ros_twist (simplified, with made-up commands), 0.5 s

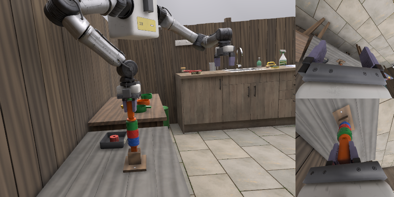R 223 -416 982, 0 0 -100, 93 37 0, 25. L 485 210 1126, 1 -3 -100, 88 -47 3, 94. Base. Camera 780 -1154 1188, -52 83 -18, 85 52 -7

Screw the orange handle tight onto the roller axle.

right_twist: {linear: {x: 0.000, y: 0.000, z: 0.000}, angular: {x: 0.00, y: 0.00, z: 0.00}}
right_gripper: {position: 0.045}
left_twist: {linear: {x: 0.000, y: 0.000, z: 0.000}, angular: {x: 0.00, y: 0.00, z: 0.00}}
left_gripper: {position: 0.094}
cmd_vel: {linear: {x: 0.000, y: 0.000}, angular: {z: 0.000}}
